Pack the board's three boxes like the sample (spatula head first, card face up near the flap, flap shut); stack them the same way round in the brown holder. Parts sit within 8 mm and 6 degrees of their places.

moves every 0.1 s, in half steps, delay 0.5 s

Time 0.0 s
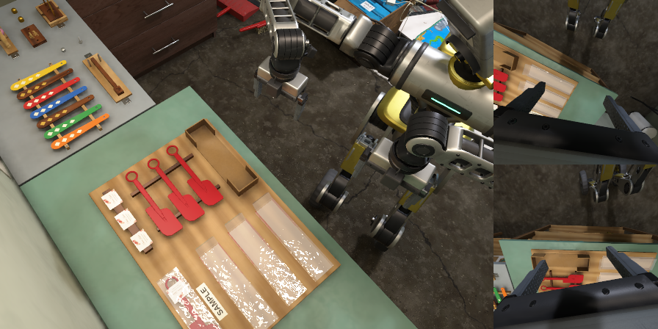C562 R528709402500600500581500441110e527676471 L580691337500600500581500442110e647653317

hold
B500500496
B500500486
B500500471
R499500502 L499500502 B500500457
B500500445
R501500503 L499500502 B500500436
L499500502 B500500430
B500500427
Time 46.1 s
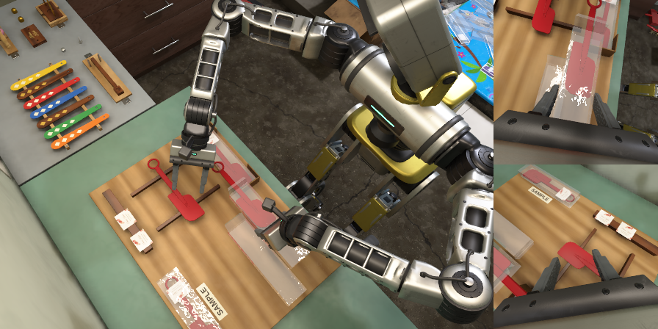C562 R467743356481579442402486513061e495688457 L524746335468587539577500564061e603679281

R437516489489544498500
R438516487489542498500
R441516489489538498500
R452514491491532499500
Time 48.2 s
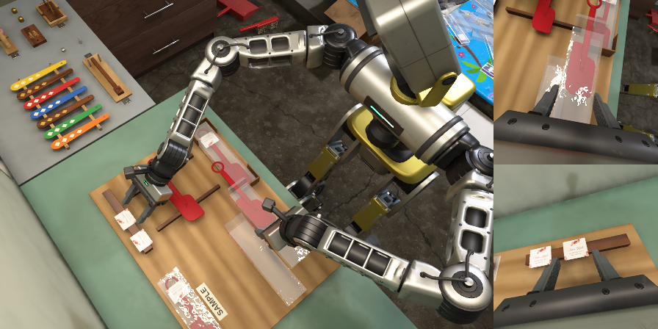C562 R431759346445570455436499577061e493699432 L524746335468587539577500564061e603680281

R500500500500500500487
hold
R500500500
hold
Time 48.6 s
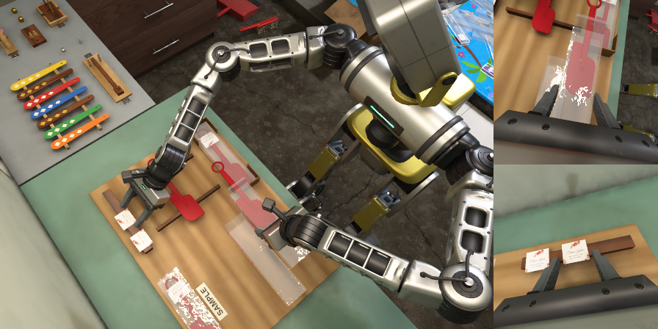C562 R430760345445570455437500577061e493700431 L524746335468587539577500564061e603680281

hold
hold
R505492503501498498500
R512484507501494498500e497482517
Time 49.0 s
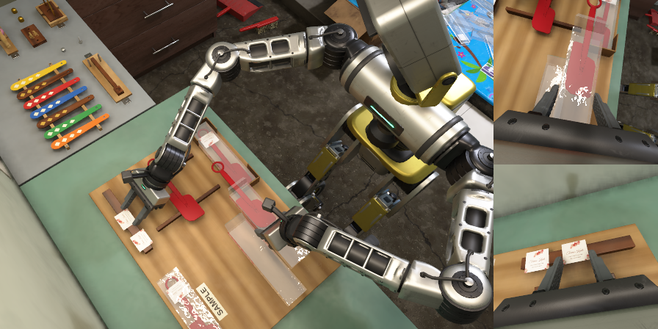C562 R430760345445570455437500577049e493700431 L524746335468587539577500564061e603680281

R526472515498484499500e497474545
R542464524498470499500
R560462532500454500500
R571460534500444500500
R576462537500440500500
R576460537500438500500
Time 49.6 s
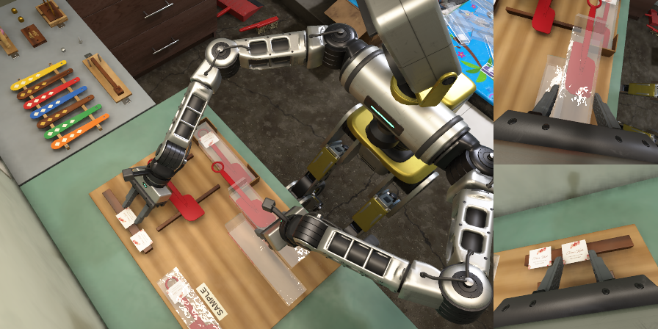C562 R434756347449571450430500572049e493697435 L524746335468587539577500564061e603679281

R578464536500436500500
R580468537498436499500
R582478538498436499500
R584484539498438499500
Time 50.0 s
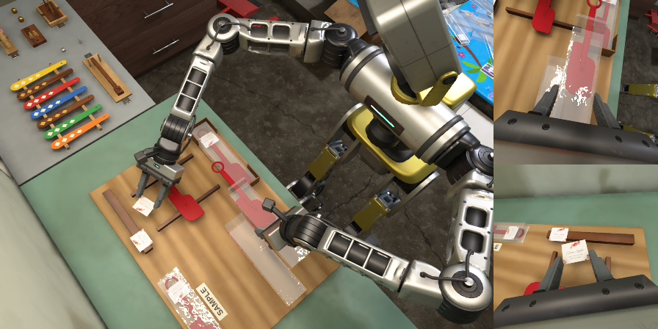C562 R447748354469571436410500544049e494693452 L524746335468587539577500564061e603679281

R585490540501438498500
R584494542501436498500
R581494540500438500500
R575496539500444500500
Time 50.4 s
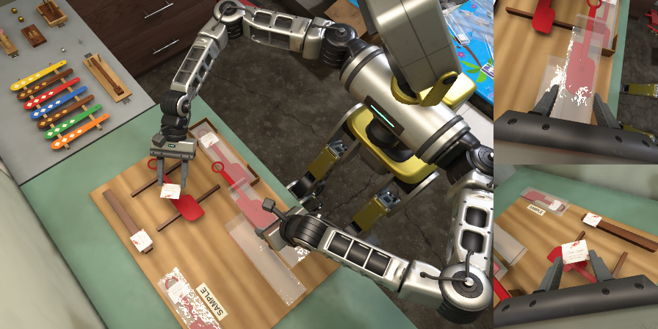C562 R464742362500571429400500499049e498694464 L524746335468587539577500564061e603679281

R557496529501458498500
R537498519501472498500
R518500508500486500500
hold
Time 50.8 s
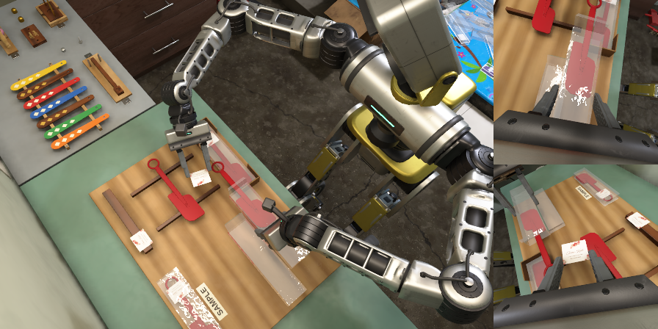C562 R482740371531571437410500456049e500695468 L524746335468587539577500564061e603679281

R500500500501498498500
hold
hold
R503506499
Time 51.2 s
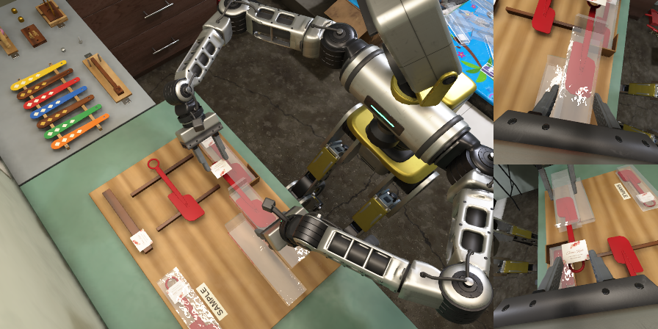C562 R491740375545571445423500437049e500695469 L524746335468587539577500564061e603679281

R505514496
R507522492499502502500
R508526491e498498496
R507522495e498498496
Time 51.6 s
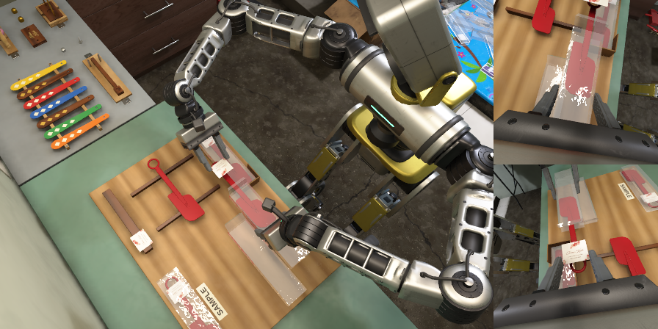C562 R491740375546571446423501436049e500695468 L524746335468587539577500564061e603679281

R504512498
hold
R500502500500500500510
hold
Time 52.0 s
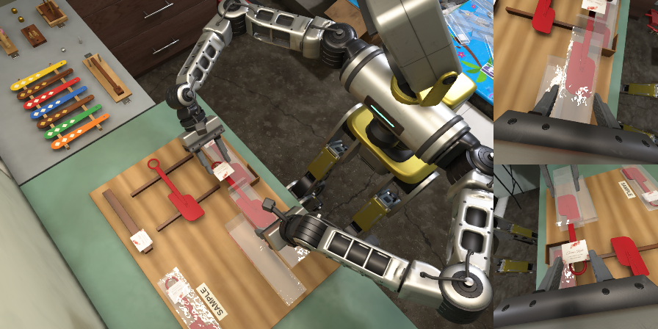C562 R492744374545571445423500437049e500696468 L524746335468587539577500564061e603679281

hold
hold
hold
hold
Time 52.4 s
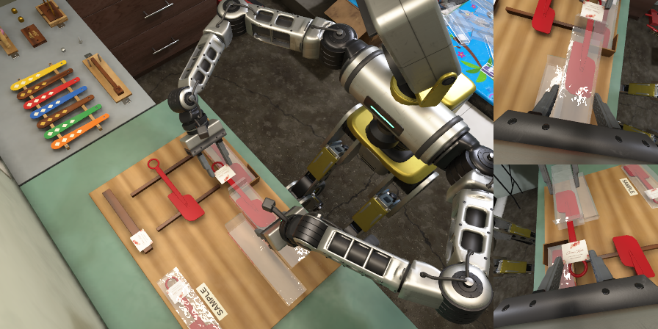C562 R492745374545571445423500437059e499696468 L524746335468587539577500564061e603680281

R493502508
R486506517
R474510529
R468514535
R473512531
R481508521
R490504513
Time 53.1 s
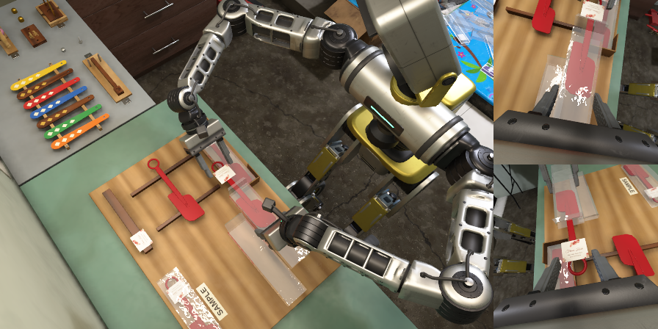C562 R491746375545571445423500436059e500696468 L524746335468587539577500564061e603680281

hold
R500500500
R499500497500500500460
R499500497500500500460
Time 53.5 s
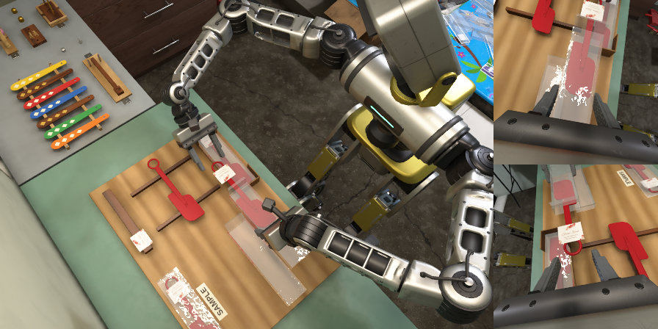C562 R485748382545571445423500437059e501697470 L524746335468587539577500564061e603680281

R500500500500500500470
hold
hold
R501500498
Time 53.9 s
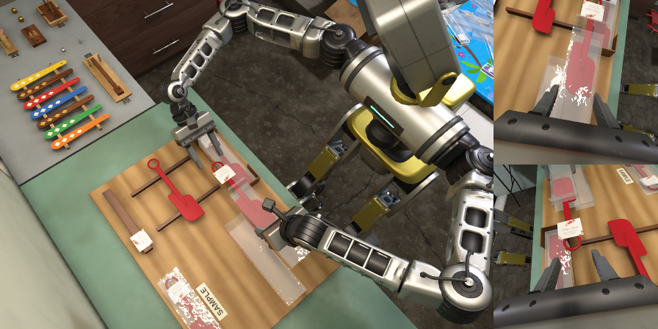C562 R485749382545571445423500437044e501697471 L524746335468587539577500564061e603680281

R503500495
R509500489
R514500483
R525500473
R531500462
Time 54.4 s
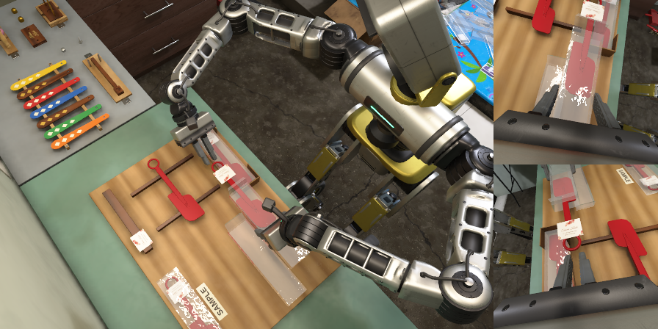C562 R485749382545571445423500437014e501697471 L524746335468587539577500564061e603680281

R537500456
R539500453
R542498451502500501500
R540498451505500503486
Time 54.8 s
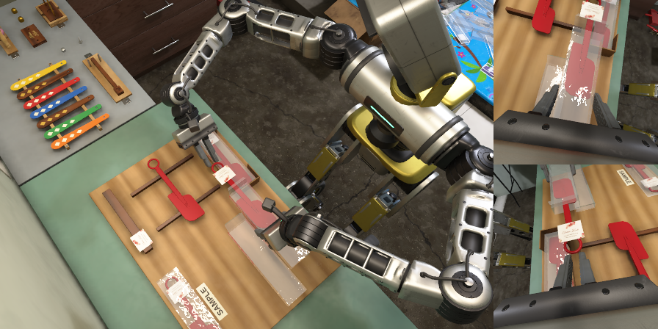C562 R488749378545571445423500437014e500697469 L524746335468587539577500564061e603680281

R534496457505500503500e487490470
R528496468502500504500
R520496477502500504500
R514498483
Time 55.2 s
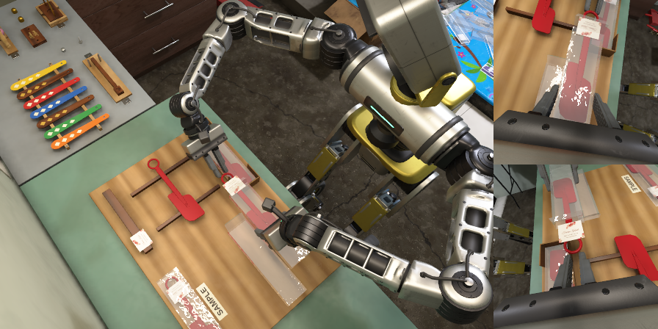C562 R495749370545571445423500437014e498698464 L524746335468587539577500564061e603680281

R509498489
R506498494
hold
hold
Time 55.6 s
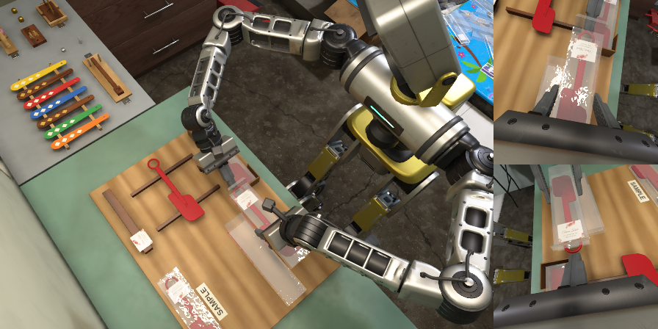C562 R502748361543574448423500436000e496697459 L524746335468587539577500564061e603680281

hold
R487498515503500502500 L500500500500500500505
R476494530508500507500
R475480532514498512500
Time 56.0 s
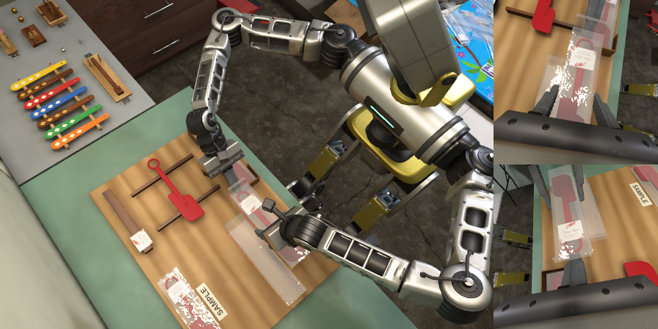C562 R504747359542574448423500437000e496697458 L524746335468587538577500564061e603680281

R482464524521498516500 L500500500
R493452508526500519500 L500500500
R507450492526500522500
R523462472523500520500
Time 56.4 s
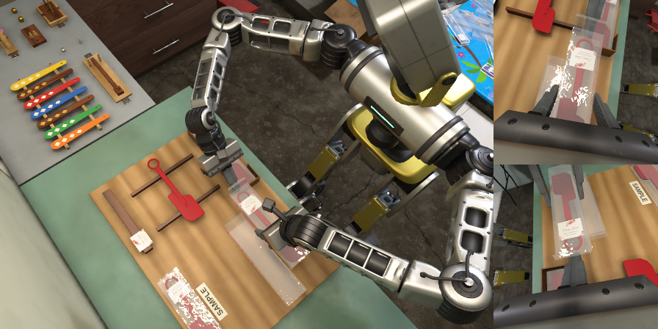C562 R501746363540578451423500437000e496696459 L524746335468587538577500564061e603680281

R533480459519500515500
R536502458513500510500
R528518468e495492456
R511526488502500501500
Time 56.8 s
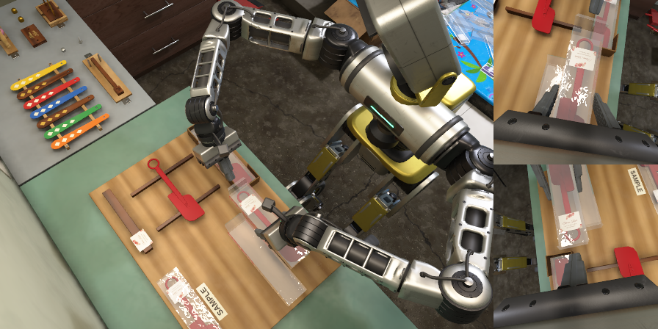C562 R500737364528590466423500436000e495688455 L524746335468587538577500564061e603680281

R494524506
R483518522
R476510530
R476508530503500502500
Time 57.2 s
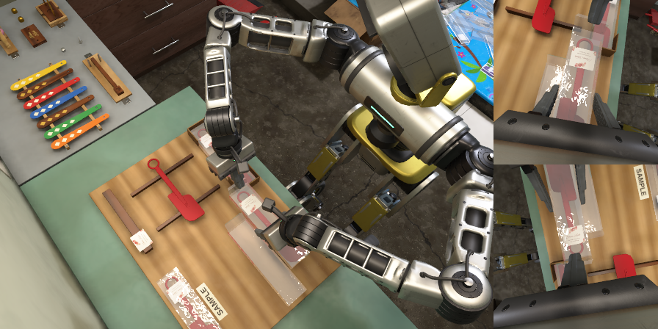C562 R507737356522594474423500436000e493684443 L524746335468587538577500564061e603679281

R479512525506500506500
R487520515510500510500
R494526506515500513500
R501530498519500515500
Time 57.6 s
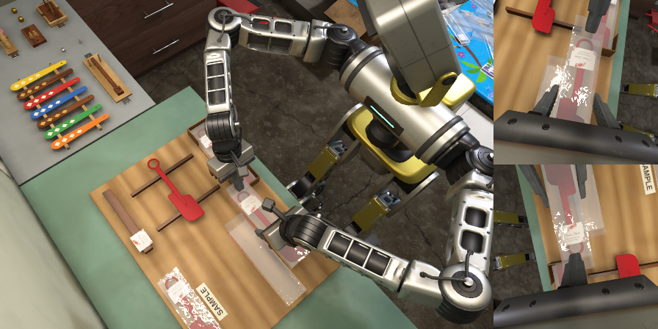C562 R504741360522594474423500436000e493685446 L524746335468587538577500564061e603679281

R504530493519500515500
R507526492515500511500
R507520492508500507500
R510510490
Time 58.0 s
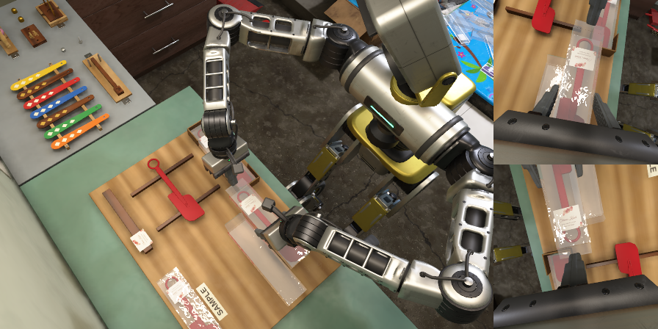C562 R501745364516597481423500436000e493685446 L524746335468587538577500564061e603679281

R512502486502500501500
R515498481
R517496478
R514496483
